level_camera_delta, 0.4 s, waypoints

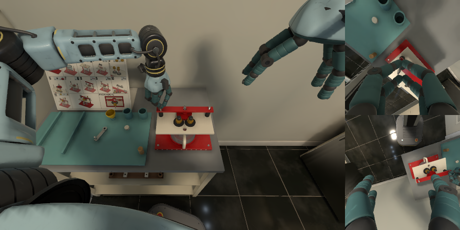R 219 165 221, 0 100 0, -95 0 30, 112, tips 19 -66 131, 19 66 131, -19 66 131, -19 -66 131. L -50 380 369, 1 100 0, 69 -1 72, 0, tips 19 5 131, 19 -8 131, -19 -7 131, -19 6 131. Base. Camera 585, 0 78 63, 100 0 0

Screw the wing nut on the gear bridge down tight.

R500500500i500500500m500500500 L500515500500439500500t500498498i500506498m500504498r500496497 B500500500
